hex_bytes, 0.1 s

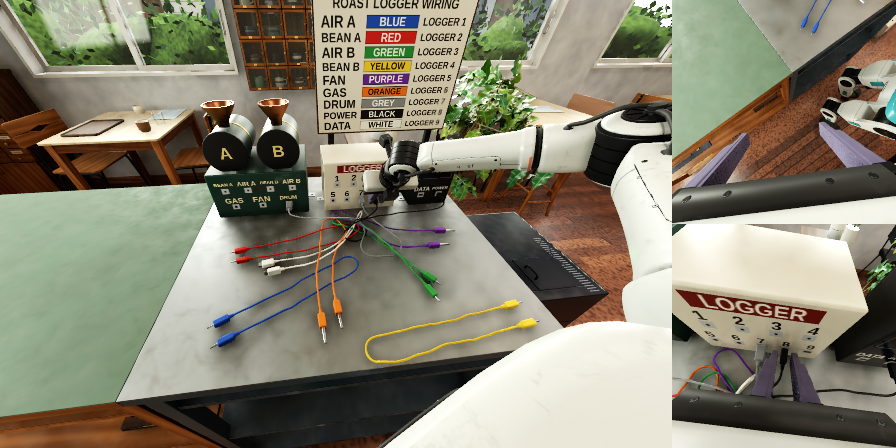R 125 410 607, -6 78 62, 99 0 10, 23. L -468 282 -51, 10 97 24, 93 0 -36, 128. Base. Head -29 40. Camera 1303, 0 64 76, 100 0 0

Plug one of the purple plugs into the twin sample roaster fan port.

7FC80774A7D4800837D25800800800800800800000800800800800800
